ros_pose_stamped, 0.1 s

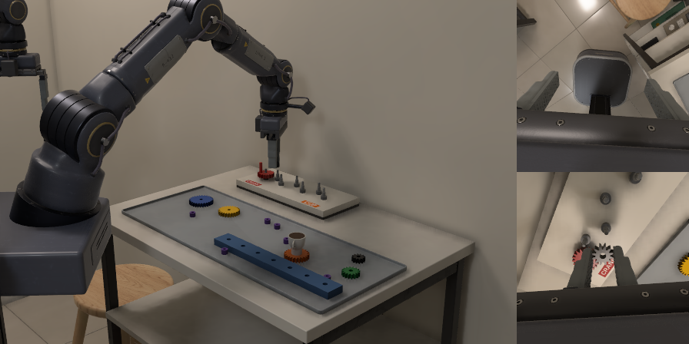R 468 -580 84, 0 1 -100, -97 24 0, 26. L 445 27 242, 0 0 -100, 0 -100 0, 110. Base. Camera -1173 -499 615, 95 -2 -32, -3 -100 -1
right_pose: {position: {x: 0.4678, y: -0.5802, z: 0.0842}, orientation: {x: -0.615, y: 0.789, z: 0.004, w: 0.002}}
right_gripper: {position: 0.0256}
left_pose: {position: {x: 0.4450, y: 0.0269, z: 0.2423}, orientation: {x: -1.000, y: 0.000, z: 0.001, w: 0.001}}
left_gripper: {position: 0.1100}
base: {forward: 0.0000, left: 0.0000, turn_left: 0.000}

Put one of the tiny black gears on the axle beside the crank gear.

right_pose: {position: {x: 0.4863, y: -0.6031, z: 0.0807}, orientation: {x: -0.572, y: 0.820, z: 0.001, w: 0.002}}
right_gripper: {position: 0.0000}
left_pose: {position: {x: 0.4450, y: 0.0271, z: 0.2423}, orientation: {x: -1.000, y: 0.000, z: 0.000, w: 0.000}}
base: {forward: -0.0001, left: 0.0000, turn_left: 0.000}
